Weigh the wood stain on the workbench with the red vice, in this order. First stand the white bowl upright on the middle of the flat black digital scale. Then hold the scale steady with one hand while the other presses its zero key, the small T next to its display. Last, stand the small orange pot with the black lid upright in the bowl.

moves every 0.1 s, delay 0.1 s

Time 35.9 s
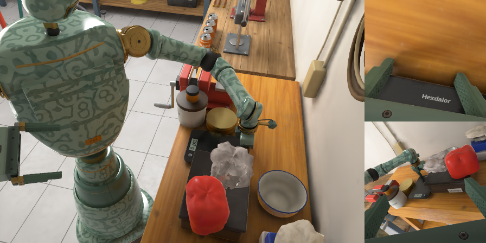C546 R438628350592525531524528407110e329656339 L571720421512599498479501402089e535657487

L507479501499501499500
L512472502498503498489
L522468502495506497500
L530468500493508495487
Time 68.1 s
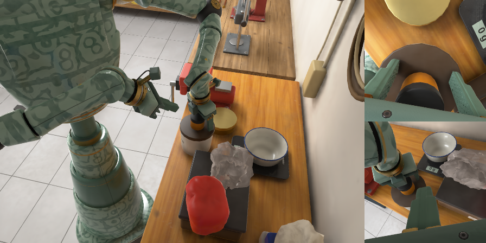C546 R504640399573561530538500408000e400618351 L529692431514599510554501416074e531613493

L525509484
L526509486499500499500
L523509489
L518510493
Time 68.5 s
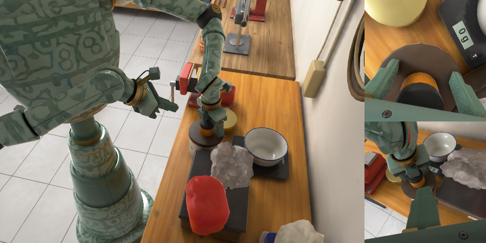C546 R504640399573561530538500408000e400618351 L538692425513599509554500416074e531615488

L511510496
L507510499
hold
hold
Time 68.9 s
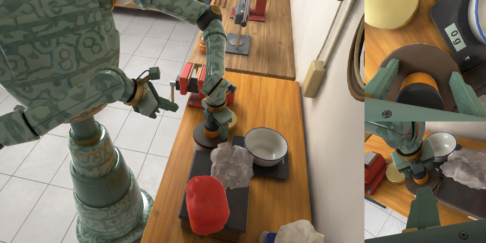C546 R504640399573561530539500408000e400618351 L540692424513599509554500416074e531615487

L503502500500500500503
L504502500499500499505
L503497500500502497500
L499492501501504495500
L496490499502508492500
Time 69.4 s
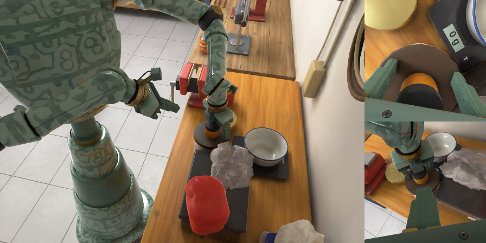C546 R505640398573561530539500408000e401618351 L541691424515598509553500415079e532615488

L494491498503511490500
L494494496504513489500
L494496497504513489500
L494497497504513490500
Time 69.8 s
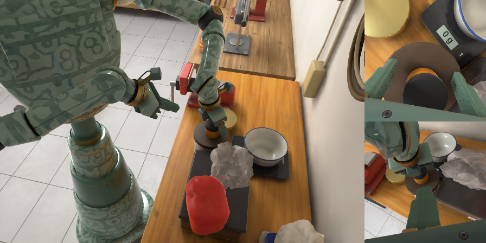C546 R505640399573561530539500408000e401618351 L539688423530595510538498408079e531616486

L493497497504512491500
L495497498503509492500
L497498499502506495500
L498499499501503498500
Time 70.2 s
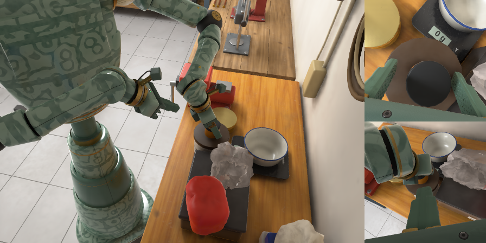C546 R505640399573561530539500408000e400618351 L537687422542591509524498403079e531618485

L499500500501501499500
hold
L500500500500500500495
hold
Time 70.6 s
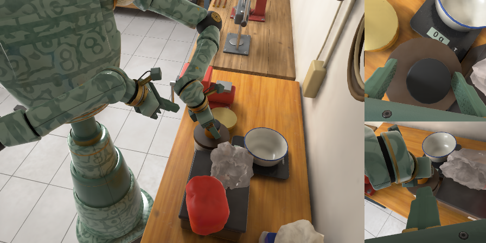C546 R505640399573561530539500408000e400618351 L536687422544589509521499402077e531618484

L500499501500500500495
hold
L499500500500500500495
L499500500
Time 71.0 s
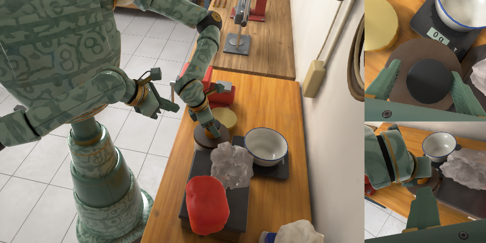C546 R505640399573561530539500408000e400618351 L536687422544590509521499402070e531618484

L500500500500500500495
hold
L500500500500500500495
hold
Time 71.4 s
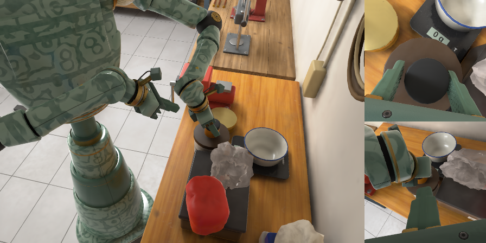C546 R505640399573561530539500408000e400618351 L536687422544590509521499402060e531618484

L499499500500500500495
hold
hold
hold
L500497501500500500495
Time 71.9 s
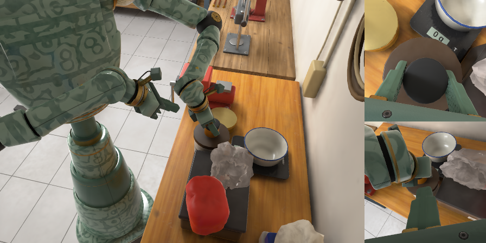C546 R505640399573561530539500408000e400618351 L536687422544590509521499402053e531618484

L502493502500501500500
L509487502500504500500
L518484503500508500500
L530485502500512500500
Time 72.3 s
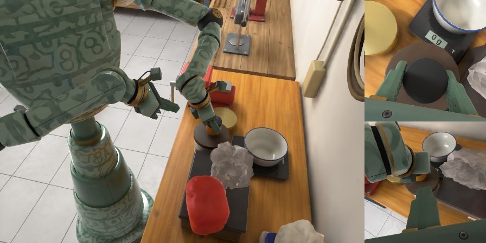C546 R505640398573561530539500408000e400618351 L540682422544590506516499401053e532614487

L539489500500516500500
L545494496500518500500
L549498492500519499500
L550502489500520499500
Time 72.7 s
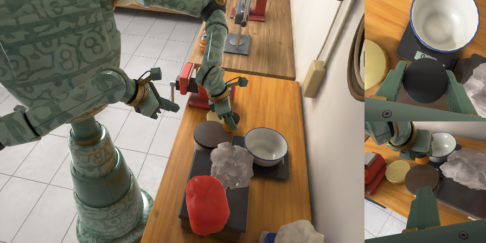C546 R505640399573561530539500408000e400618351 L556680421544590497495499400053e533609491

L549505487500520500500
L548509486500519500500
L545513486500518500500
L537521488499515499500
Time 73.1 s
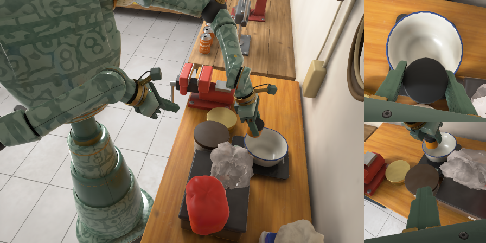C546 R505640399573561530538500408000e400618351 L578684416541590484464500407053e534609488

L527528491499511499500
L515536495500507500500
L506538498500503500500
L501535500
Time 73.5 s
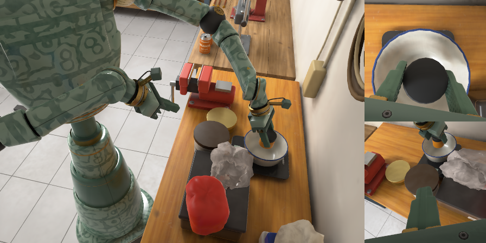C546 R505640399573561530538500408000e400618351 L587695413539590479454500411053e533614483

L499529500
L498518499
L498510500
L499505501
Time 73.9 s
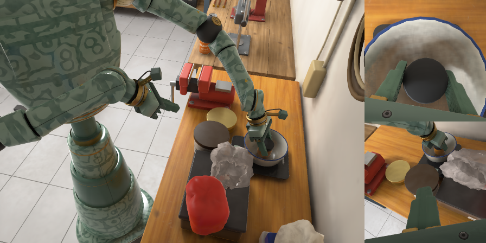C546 R505640398573561530539500408000e400618351 L587705413540589479454500411053e530620477

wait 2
L499499500
hold
L499501500
L499504500
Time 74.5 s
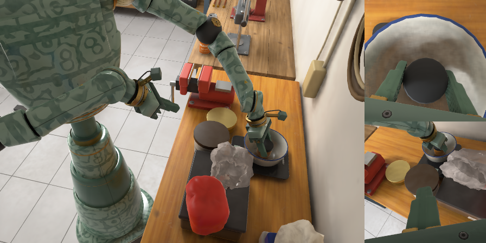C546 R505640399573561530539500408000e400618351 L587706413540589479454500411053e530621477

L499506500
L500506500
L500505501
L500505501
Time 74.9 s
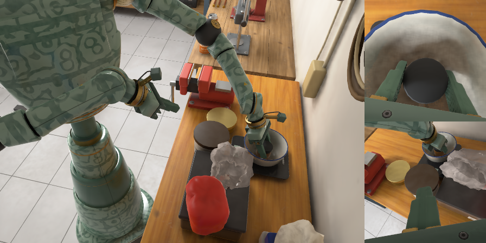C546 R505640398573561530539500408000e400618351 L586709413540589479454500411053e529622476

L499505500
L499505499
L500499500
hold
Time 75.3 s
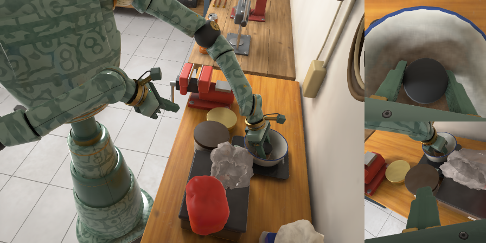C546 R504640399573561530539500408000e400618351 L586710413540589479454500411053e529623475

hold
hold
L499499501
hold
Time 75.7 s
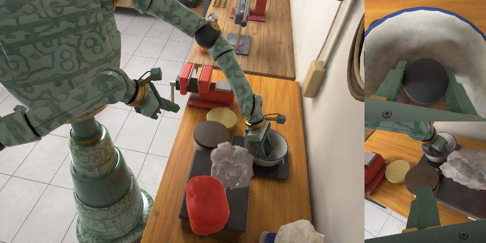C546 R505640398573561530539500408000e400618351 L587710413540589479454500411053e529623475

L500500500500500500514
L500500500
hold
hold
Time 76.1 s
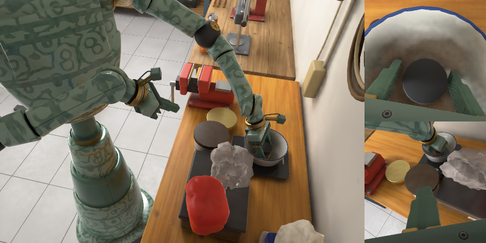C546 R505640399573561530539500408000e400618351 L587710413540589479454500411067e529623475

hold
L499495501
L499489501
L498478501
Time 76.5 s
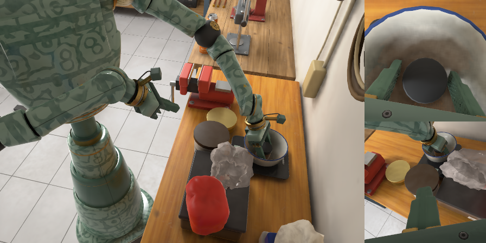C546 R505640398573561530539500408000e400618351 L586709414540589479454500411067e530622476

L497466502
L497456502499500499500
L497450502498500497500
L499445501497499493500
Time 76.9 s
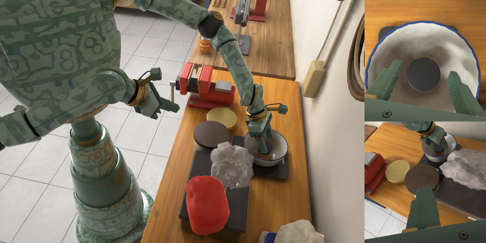C546 R505640399573561531539500408000e400618351 L586697414540589479454500411067e532616482

L501444500495499489500
L503444499493498486500
L503447499492498485500
L503459500493498487500
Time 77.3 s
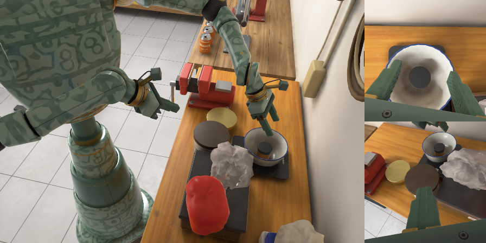C546 R505640399573561531539500408000e400618351 L586672414555579473456500410067e534603494

L502471500495499491500
L501485499498500495500
L500494499499500498500
hold
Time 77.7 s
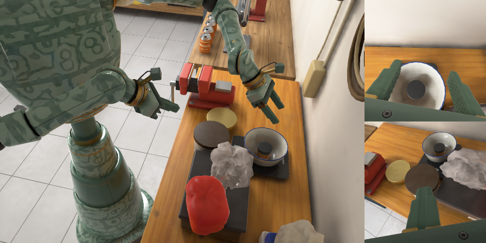C546 R505640399573561530539500408000e400618351 L587662414563571469457500410067e534601497

hold
R499499500500500500540
R499499500500500500540
R500500500500500500540
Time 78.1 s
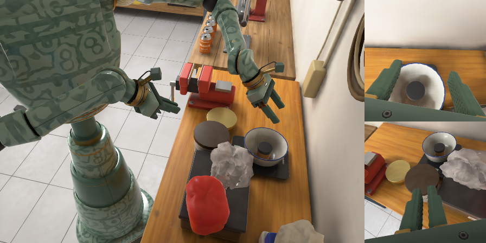C546 R505640398573561530539500408039e400617351 L587661413564571469457500410067e534601497

R500500500500500500531
hold
hold
hold
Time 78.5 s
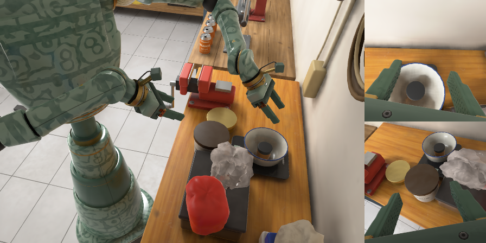C546 R505640398573561531539500408070e400618351 L587662413564571469457500410067e534601497

hold
hold
hold
hold
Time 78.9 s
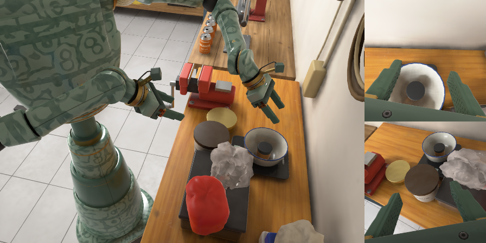C546 R505640398573561530539500408070e400618351 L587662413564571469457500410067e534601497

hold
hold
